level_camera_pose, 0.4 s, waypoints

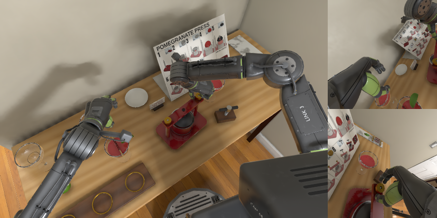R 136 721 482, -2 100 1, 96 2 27, 39, tips 14 19 124, 24 73 125, 6 73 125, -10 41 60, -21 39 54. L -190 608 330, 0 95 31, -1 31 -95, 44, tips 15 -18 124, 24 -77 125, 7 -76 125, -10 -41 66, -21 -40 59. Base. Camera 915, -2 87 50, 100 2 0
R534680370498600501596502527039t500500500i500500500m500500500r500500500l500500500 L452652333500595531499531405044t500500500i500500500m500500500r500500500l500500500 B500500500

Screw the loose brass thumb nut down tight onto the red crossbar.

R534680370499600499586501551039t501501500i500501500m500501500r500500503l500500503 L452652333500595532498532405044 B500499500
